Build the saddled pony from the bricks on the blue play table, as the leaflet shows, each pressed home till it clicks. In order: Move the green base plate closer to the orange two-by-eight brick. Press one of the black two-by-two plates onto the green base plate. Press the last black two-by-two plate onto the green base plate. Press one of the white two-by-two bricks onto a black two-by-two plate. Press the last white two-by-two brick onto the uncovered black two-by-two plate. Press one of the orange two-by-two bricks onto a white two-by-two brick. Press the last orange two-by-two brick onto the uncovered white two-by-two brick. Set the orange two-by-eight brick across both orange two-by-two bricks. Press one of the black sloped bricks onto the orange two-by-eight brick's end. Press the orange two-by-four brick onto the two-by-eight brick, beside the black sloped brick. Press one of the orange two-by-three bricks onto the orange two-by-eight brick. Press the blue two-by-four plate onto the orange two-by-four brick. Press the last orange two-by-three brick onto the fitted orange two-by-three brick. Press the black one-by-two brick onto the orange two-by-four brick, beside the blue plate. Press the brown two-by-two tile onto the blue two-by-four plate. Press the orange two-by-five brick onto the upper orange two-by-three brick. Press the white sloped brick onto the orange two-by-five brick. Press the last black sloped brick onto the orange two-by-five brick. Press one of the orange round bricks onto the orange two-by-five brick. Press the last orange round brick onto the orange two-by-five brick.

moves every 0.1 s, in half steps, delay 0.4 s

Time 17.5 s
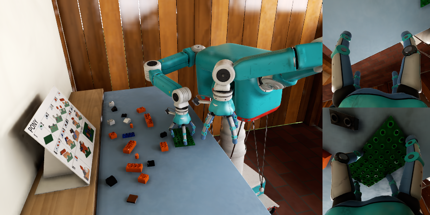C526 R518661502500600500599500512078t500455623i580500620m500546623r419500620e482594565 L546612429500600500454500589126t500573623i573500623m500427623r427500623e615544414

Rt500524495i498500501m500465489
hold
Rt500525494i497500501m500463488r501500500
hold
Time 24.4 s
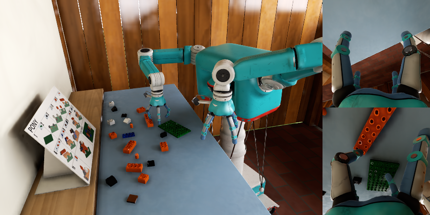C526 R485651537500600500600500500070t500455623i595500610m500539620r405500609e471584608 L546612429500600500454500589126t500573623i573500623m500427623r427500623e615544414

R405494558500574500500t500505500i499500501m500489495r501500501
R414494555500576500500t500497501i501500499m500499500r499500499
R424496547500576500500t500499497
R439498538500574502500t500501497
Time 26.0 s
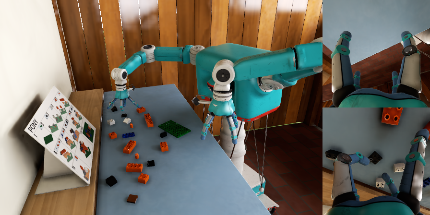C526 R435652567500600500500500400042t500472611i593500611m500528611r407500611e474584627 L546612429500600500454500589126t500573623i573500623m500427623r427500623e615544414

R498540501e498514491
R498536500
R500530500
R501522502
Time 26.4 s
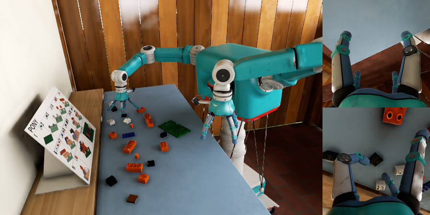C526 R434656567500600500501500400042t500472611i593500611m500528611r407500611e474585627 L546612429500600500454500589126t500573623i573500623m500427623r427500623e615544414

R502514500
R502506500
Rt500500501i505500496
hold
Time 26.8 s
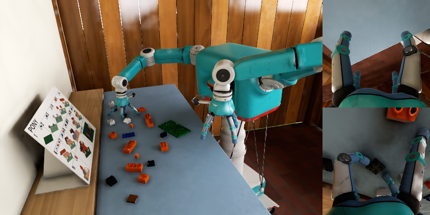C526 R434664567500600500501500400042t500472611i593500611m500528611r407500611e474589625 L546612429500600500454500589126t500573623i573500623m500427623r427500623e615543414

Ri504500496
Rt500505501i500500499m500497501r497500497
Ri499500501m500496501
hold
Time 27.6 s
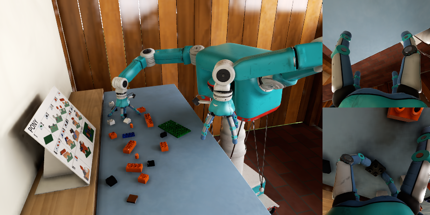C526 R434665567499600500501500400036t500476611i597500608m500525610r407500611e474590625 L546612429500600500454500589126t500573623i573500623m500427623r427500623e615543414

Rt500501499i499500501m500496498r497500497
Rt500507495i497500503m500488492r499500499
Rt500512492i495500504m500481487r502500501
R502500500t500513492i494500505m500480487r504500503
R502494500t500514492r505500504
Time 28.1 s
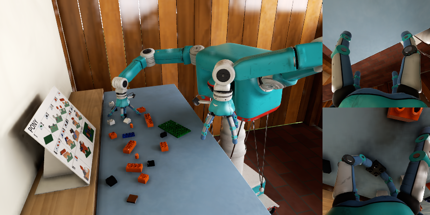C526 R434665567499600500501500400029t500479611i596500608m500521611r407500611e474590625 L546612429500600500454500589126t500573623i573500623m500427623r427500623e615543414

R502486500t500514491i495500504m500479486r506500504
R502480500i495500504
R502478500i495500504r503500502
R502482500i494500504
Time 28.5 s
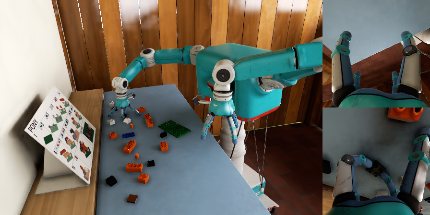C526 R434665567499600500501500400027t500479610i595500610m500520609r408500612e474590625 L546612429500600500454500589126t500573623i573500623m500427623r427500623e615543414

hold
hold
R500496502i496500502
Ri496500502
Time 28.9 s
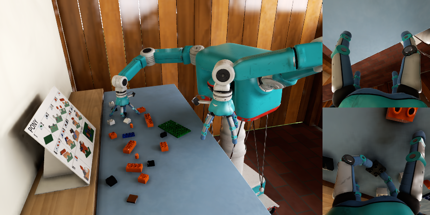C526 R434662567500600500501500400027t500480610i589500615m500520610r417500619e474588625 L546612429500600500454500589126t500573623i573500623m500427623r427500623e615543414

Ri495500502
Ri495500502
Ri495500502
hold
hold
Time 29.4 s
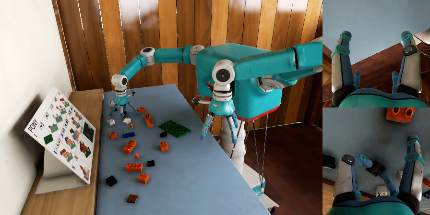C526 R434661567500600500501500400027t500480610i582500619m500520610r417500619e474588626 L546612429500600500454500589126t500573623i573500623m500427623r427500623e615543414

E500505
E500515
E500522
hold
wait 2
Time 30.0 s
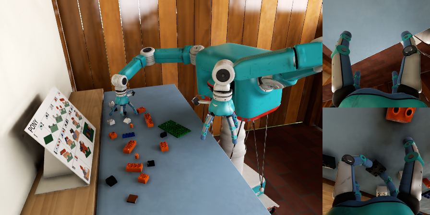C526 R434661567500600500501500400027t500480610i576500621m500520610r417500619e474588626 L546612429500600500454500589126t500573623i573500623m500427623r427500623e615543414

hold
hold
hold
hold
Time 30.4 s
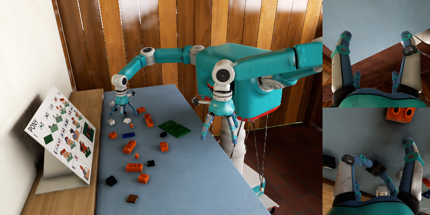C526 R434661567500600500501500400027t500480610i576500621m500520610r417500619e474588626 L546612429500600500454500589126t500573623i573500623m500427623r427500623e615543414

R514480493500498500500
R530464487500492500500
R552456474500484500500
R569456462500480500500
R584456455500478500500
R590456453500476500500e498474491
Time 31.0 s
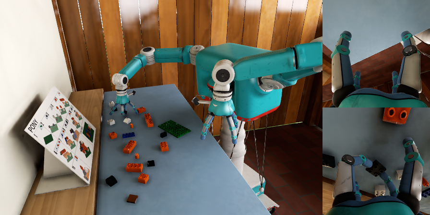C526 R436659566500600500503500400027t500480610i576500621m500520610r417500619e474587626 L546612429500600500454500589126t500573623i573500623m500427623r427500623e615543414

R595462452500476498500e495478478
R598472448500476498500e493488471
R598490448500476500500e491498463
R598510448500476500500
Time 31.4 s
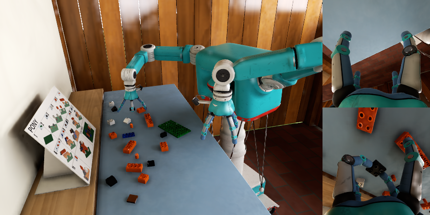C526 R449651559500600500516500401027t500480610i576500621m500520610r417500619e474583627 L546612429500600500454500589126t500573623i573500623m500427623r427500623e615543414

R596524448500476500500
R593532451500476498500
R583532457499476498500
R571528464498476500500
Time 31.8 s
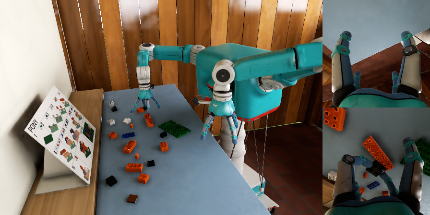C526 R470645548500600500534500406027t500480610i576500621m500520610r417500619e472580620 L546613429500600500454500589126t500573623i573500623m500427623r427500623e615543414

R557526471500476500500
R545524476500478500500
R528522487500484500500
R514516495
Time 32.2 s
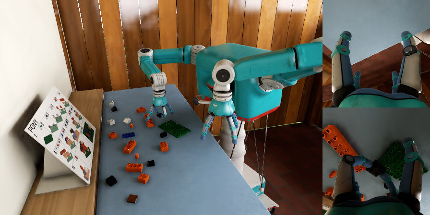C526 R490652538500600500550500414027t500480610i576500621m500520610r417500619e471585607 L546612429500600500454500589126t500573623i573500623m500427623r427500623e615543414

R505510497
hold
R500500500
hold
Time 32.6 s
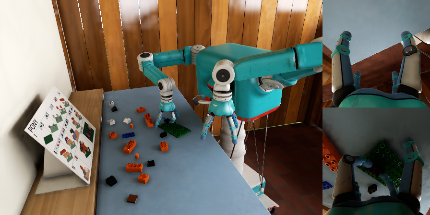C526 R500658533500600500564500423027t500480610i576500621m500520610r417500619e471590598 L546612429500600500454500589126t500573623i573500623m500427623r427500623e615543414

R501498502
hold
hold
hold
R502506500
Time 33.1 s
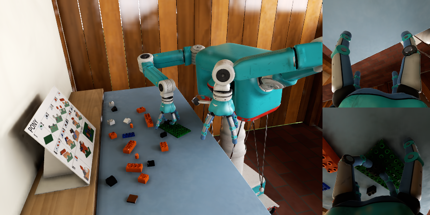C526 R501660532500600500564500423027t500480610i576500621m500520610r417500619e471591597 L546612429500600500454500589126t500573623i573500623m500427623r427500623e615543414

R502512500
R502510500
R500506500e498496500
R500504500e498496500
R500504500
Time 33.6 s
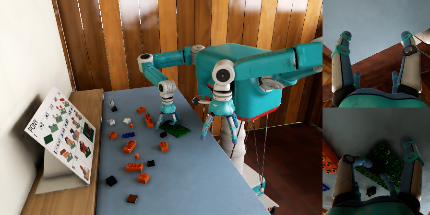C526 R501661532500600500564500423027t500480610i576500621m500520610r417500619e471592597 L546612429500600500454500589126t500573623i573500623m500427623r427500623e615543414

R502506500
R502508500
hold
hold
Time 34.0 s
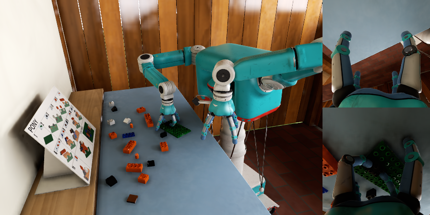C526 R501662532500600500564500423027t500480610i576500621m500520610r417500619e471592597 L546612429500600500454500589126t500573623i573500623m500427623r427500623e615544414

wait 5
R501506502t500507496m500488493r499500500
R501502502t500501500i500500501m500499500
R501500502t500498500i500500501m500501500
R501498502t500497500i499500500m500503500
Rt500497500m500503500r501500501
R502496500r500500501
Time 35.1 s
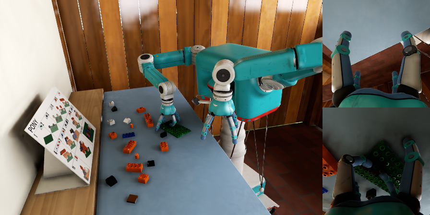C526 R501662532500600500564500423027t500479610i576500621m500520610r417500619e471592597 L546612429500600500454500589126t500573623i573500623m500427623r427500623e615544414

R500488500i502500499m500502500r499500500
R500480500
R502476500i509500496r495500496
R502476500i513500492m500501501r493500495
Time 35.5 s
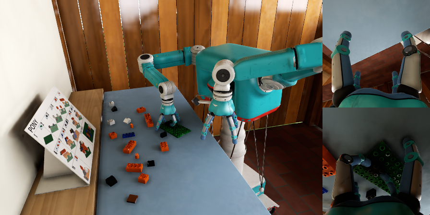C526 R501662532500600500564500423032t500477610i576500621m500522610r416500618e471592597 L546612429500600500454500589126t500573623i573500623m500427623r427500623e615544414

R502484500i513500492r492500494
Ri510500493r492500494
Ri507500494r494500495
Rt500499501i505500496
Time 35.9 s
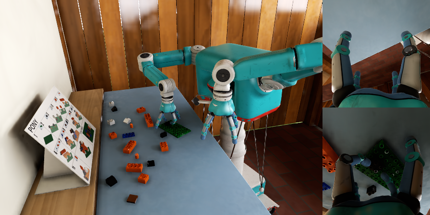C526 R501659532500600500564500423035t500476610i579500620m500524610r415500618e471590597 L546612429500600500454500589126t500573623i573500623m500427623r427500623e615544414

Rt500504501m500496500r498500498
R500498500t500512500m500488500
Rt500504498i499500501m500494497
R500498500t500501500i499500500m500498500
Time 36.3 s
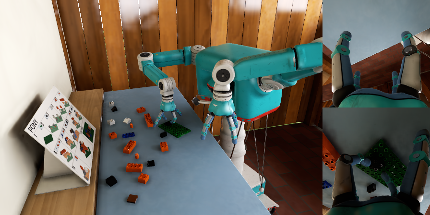C526 R501657532500600500564500423036t500475611i593500611m500525611r405500610e471589597 L546612429500600500454500589126t500573623i573500623m500427623r427500623e615544414

Rt500502500m500496500
Rt500502501i501500499m500497501
Rt500504500m500496500
Rt500502499m500497498
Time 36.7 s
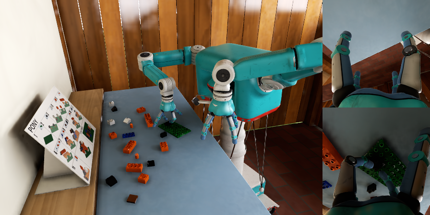C526 R501657532500600500564500423021t500482610i596500609m500517610r404500609e471589597 L546612429500600500454500589126t500573623i573500623m500427623r427500623e615544414

Rt500507495i500500499m500489492r503500503
Rt500501499i502500498m500498499r499500500
Rt500504498i500500499m500493497r503500502
Rt500499502i503500497m500502503r499500499
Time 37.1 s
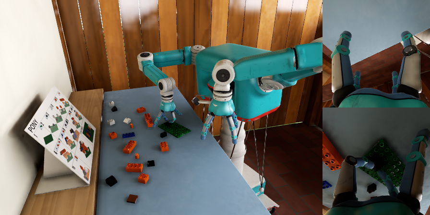C526 R501658532500600500564500423016t500485611i594500610m500514611r404500609e471589597 L546612429500600500454500589126t500573623i573500623m500427623r427500623e615544414

Rt500503499i501500499m500496498r501500500
Rt500498503i506500495m500505504r498500498
Rt500498502r497500497
Ri503500497r498500498
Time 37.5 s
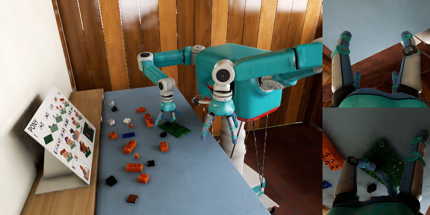C526 R501658532500600500564500423005t500489608i592500612m500507607r407500611e471589597 L546612429500600500454500589126t500573623i573500623m500427623r427500623e615544414

R502500500i502500498
Rr498500498
R500502500i502500498m500501500
R500506500i503500497r496500497
R501512502
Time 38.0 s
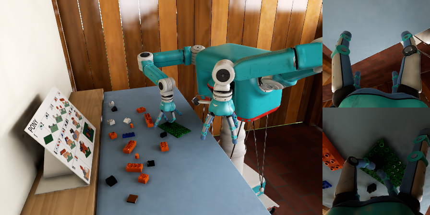C526 R501658532500600500564500423010t500487611i595500609m500511611r409500613e471589597 L546612429500600500454500589126t500573623i573500623m500427623r427500623e615544414

R501514502
R502516500i502500498r497500497
R502518500r497500497
R501518502
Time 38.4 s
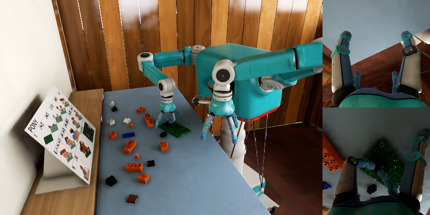C526 R501659532500600500564500423012t500487611i594500610m500512611r410500614e471590597 L546612429500600500454500589126t500573623i573500623m500427623r427500623e615544414

Rt500500501i502500499m500498500r498500498
Rt500502500i499500501m500495498r501500500
R501506502t500505499i496500503m500491496r503500502
R501496502t500504499i495500504r504500503
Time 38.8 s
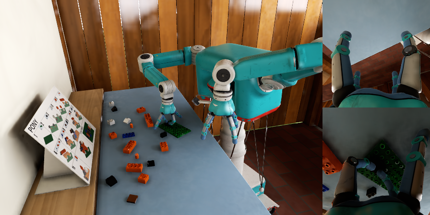C526 R501661532500600500564500423009t500488609i594500611m500511609r407500611e471591597 L546612429500600500454500589126t500573623i573500623m500427623r427500623e615544414

R502486500t500502501i495500504r503500502
R502476500t500494505i505500495m500509506r491500492
R502474500i506500495m500509506
R500484500i506500495
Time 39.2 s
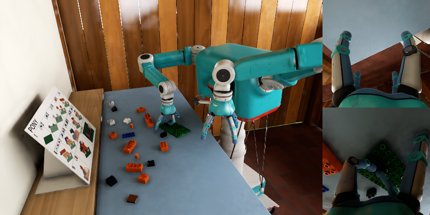C526 R501662532500600500564500423001t500491606i593500612m500506606r411500614e471592597 L546612429500600500454500589126t500573623i573500623m500427623r427500623e615544414

Rr493500494
Rr494500495
Rr497500497 Li501500499r499500499
Rr497500497 Li507500497r493500497
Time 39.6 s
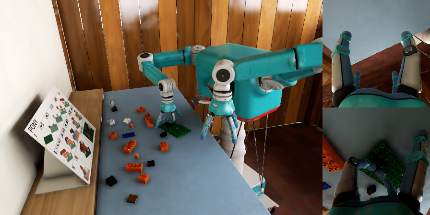C526 R501658532500600500564500423007t500489610i593500611m500509609r410500614e471590597 L546612429500600500454500589126t500573623i573500623m500427623r427500623e615544414

Rr499500499 Li514500493r486500493
Li516500491r484500491
Li516500489r484500489
hold
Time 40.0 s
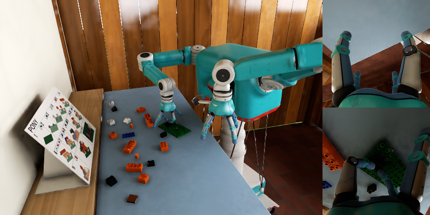C526 R501658532500600500564500423012t500487611i596500609m500513611r405500610e471589597 L546612429500600500454500589126t500573623i573500623m500427623r427500623e615544414

Li507500494r493500494
hold
hold
R499476506 L479508509500504500500t500492500m500509500
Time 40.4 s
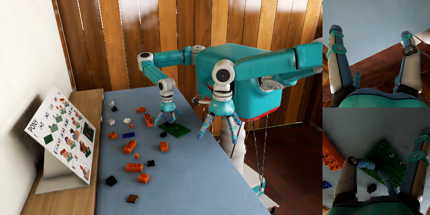C526 R501658532500600500564500423012t500487611i596500609m500513611r404500608e471589597 L546612429500600500454500589126t500573623i589500614m500427623r411500614e615544414

R493454513 L454522517500510500500t500488500m500512500
R478442530 L432536526500514500500t500489500m500511500
R467438549 L415544532500518500500t500492499m500511499
R457438565 L406550538500520500500t500494500m500511500
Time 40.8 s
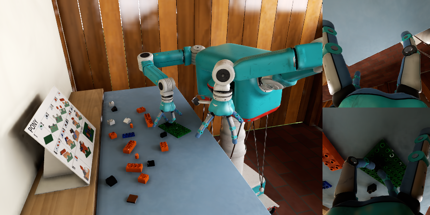C526 R501658532500600500564500423012t500487611i596500609m500513611r404500609e471589597 L546612429500600500454500589126t500573623i596500609m500427623r404500609e615544414

R448438574 L399552538500520502500t500495500m500511500e385518531
R448438576 L399554538500520502500t500494500m500512500e388528536
R447438577 L399552538500520502500t500493500m500512497e393540539
R447438577 L399554538500518502500t500492500m500512494e398548544
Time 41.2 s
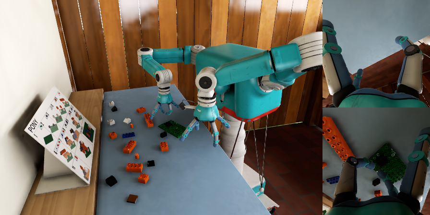C526 R497648537500600500564500423012t500487611i596500609m500513611r404500609e471582606 L534619433501600500462500592107t500560623i596500608m500440623r404500608e598543416

R448440576 L401552539500518502500t500492500m500512490
R449442570 L408548537501520502500t500492499m500512491
R455448565 L420544531502520500500t500493496m500504495
R463454555 L434538523500518500500t500491493m500504497
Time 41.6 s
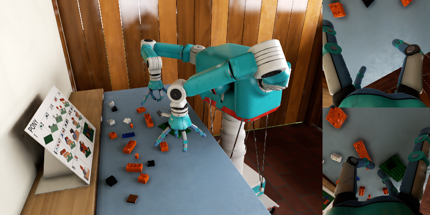C526 R484633555500600500564500423012t500487611i596500609m500513611r404500609e475573627 L509633442501600500478500598082t500552623i596500608m500456623r404500608e572549424

R470462546 L450530518500518502500t500489490
R477470535 L468524511500512502500t500489494
R483476527 L484520506500506502500t500492498i497500503m500510495r503500502
R492486515 L493510502t500502501i500500501m500501500r500500501
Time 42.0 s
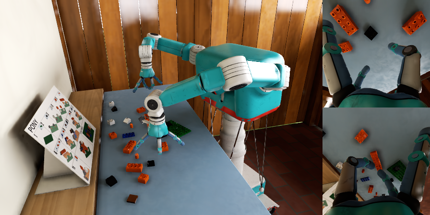C526 R474622569500600499564500423012t500487611i596500609m500513611r404500609e483567643 L491643449501600501491499600060t500543623i596500608m500469613r404500608e553563435

L500504500500502502500t500501497
Lt500500497i501500499
Lt500500499m500501500
Lt500495498i499500501m500510495r503500503
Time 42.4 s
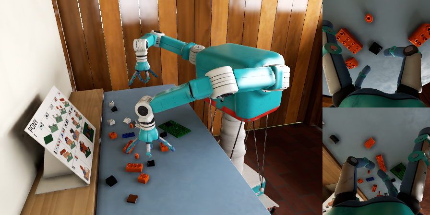C526 R467615579500600500564500423012t500487611i596500609m500513611r404500609e487565649 L480651452501600501502499600041t500528614i596500609m500474610r405500609e547571441

Lt500501500i501500499m500501500r499500500
Lt500494497i499500500m500504498r502500502
Lt500501500i502500498m500494502r499500499
L502498500500502500500i503500497m500494502
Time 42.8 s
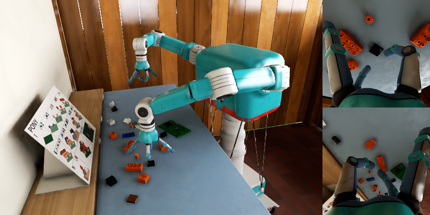C526 R466614579500600500564500423012t500487611i596500609m500513611r404500609e488565649 L480652452500600500503500600043t500529612i595500610m500473611r404500609e547572441

L502510500500510500500i503500497
L502526500500520500500i503500497r498500498
L500538500
L500542498500504500500
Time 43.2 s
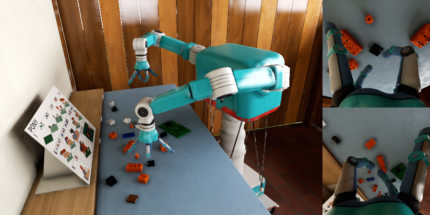C526 R466614579500600500564500423012t500487611i596500609m500513611r404500609e488565649 L480652452500600500503500600035t500526610i593500612m500477609r405500610e547572441

L502538500
L502530500
L502522500
L502516500
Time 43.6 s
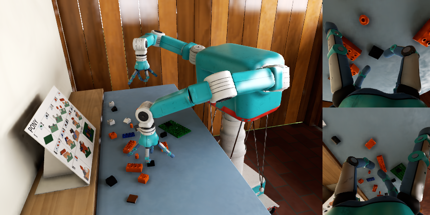C526 R466614579500600500564500423012t500487611i596500609m500513611r404500609e488565649 L480656452500600501512499599043t500528611i593500612m500472611r405500610e546576441

L500506500
Li502500498
Li503500498
Lt500500501
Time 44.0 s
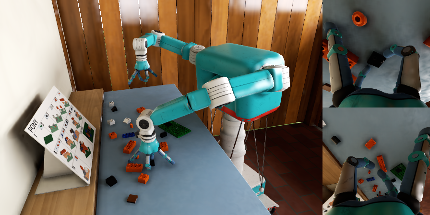C526 R466614579500600500564500423012t500487611i596500609m500513611r404500609e488565649 L480664452500600501513499599043t500528611i593500612m500472611r405500610e545581442

L502502500t500495501i504500496m500503501
L502504500t500494501i502500498m500504501
hold
Lt500497500m500504501
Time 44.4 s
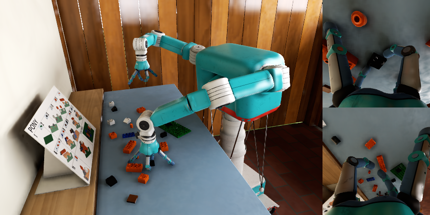C526 R466614579500600500564500423012t500487611i596500609m500513611r404500609e488565649 L480665452500600500513500599043t500528611i594500611m500472610r405500610e545581442

L504506501t500497500m500504501
Lm500504501
Lt500502501m500500501
Lt500497498i498500502m500508497r500500499
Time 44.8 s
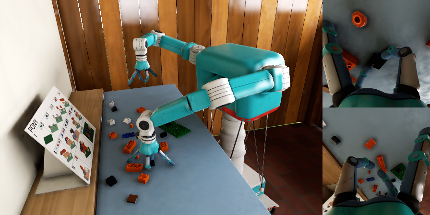C526 R467614579500600500564500423012t500487611i596500609m500513611r404500609e488565649 L480665452500600501513499599034t500523611i596500609m500475610r405500610e545581442

Lt500491494i495500504m500516491r502500502
Lt500487492m500520487r505500504
L502502500i495500504r507500505
L502496500t500486492i495500504m500520487
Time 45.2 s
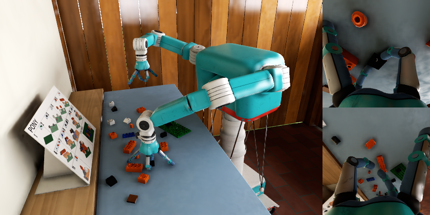C526 R467614579500600500564500423012t500487611i596500609m500513611r404500609e488565649 L480665452500600500513500599030t500522610i596500609m500478610r405500610e545581442

L502488500r505500504
L502482500t500485491i495500504m500520487r505500504
L502478500t500486491i494500504r506500504
L502480500i494500504m500521486r506500504
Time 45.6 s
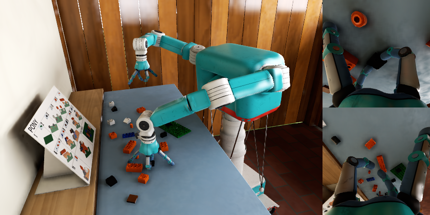C526 R467614579500600500564500423012t500487611i596500609m500513611r404500609e488565649 L480666452500600501513499599028t500521610i593500611m500480609r406500611e545582442

L501488502i494500504m500521485r506500504
Li494500503r506500503
hold
Li496500502r504500502
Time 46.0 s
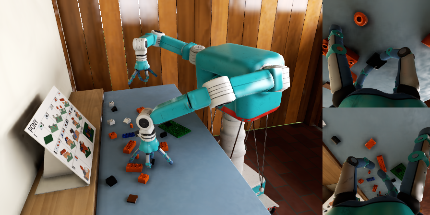C526 R466614579500600500564500423012t500487611i596500609m500513611r404500609e488565649 L480662452500600501513499599027t500520610i587500616m500480610r413500616e546580442

Li495500502r505500502
hold
hold
L505472505500496500500
L510448517500488500500
